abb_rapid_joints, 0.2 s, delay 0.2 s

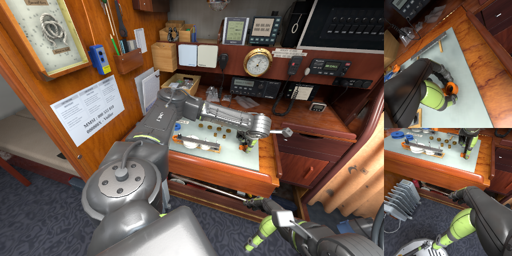R joints 24 -7 -44 119 -146 101 -145, 282 141 63, -42 30 -86, 73 67 -12, 96, tips 15 -12 123, 21 106 124, 4 106 125, -13 107 122, -28 104 102. L joints 84 58 -97 99 48 -82 99, 529 372 27, 0 -1 -100, -64 -77 1, 27, tips 15 -25 124, 23 -67 125, 6 -68 125, -10 -40 66, -22 -39 59. Torso joints 349. Base. Head 59 38. Camera 66 77 529, 40 67 -62, 86 -51 0
T_ROB_R: MoveAbsJ [23.8,-6.6,-44.2,119.4,-146.4,100.7,-144.8], vmax, fine, tool0;
T_ROB_R: g_MoveTo 96.0;
T_ROB_R: Set_thumb [15.0,-12.0,123.1];
T_ROB_R: Set_index [21.1,105.7,124.2];
T_ROB_R: Set_middle [4.0,106.3,125.3];
T_ROB_R: Set_ring [-12.5,106.7,121.6];
T_ROB_R: Set_little [-28.1,104.4,102.2];
T_ROB_L: MoveAbsJ [84.1,57.9,-97.2,99.3,47.6,-82.0,98.7], vmax, fine, tool0;
T_ROB_L: g_MoveTo 27.2;
T_ROB_L: Set_thumb [15.3,-25.1,124.4];
T_ROB_L: Set_index [23.4,-66.9,125.0];
T_ROB_L: Set_middle [6.1,-67.7,125.2];
T_ROB_L: Set_ring [-9.8,-40.2,66.2];
T_ROB_L: Set_little [-21.7,-39.3,59.1];
Set_torso [348.7];
Set_base [0.0,0.0,0.0];
Set_head [59.4,38.5];

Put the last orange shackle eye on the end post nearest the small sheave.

T_ROB_L: g_MoveTo 11.1;
T_ROB_L: Set_thumb [16.1,-35.8,121.5];
T_ROB_L: Set_index [23.5,-63.6,124.2];
T_ROB_L: Set_middle [6.1,-62.5,123.1];
T_ROB_L: Set_ring [-9.8,-40.2,63.2];
T_ROB_L: Set_little [-20.7,-39.3,57.1];
Set_base [0.1,-0.1,0.0];
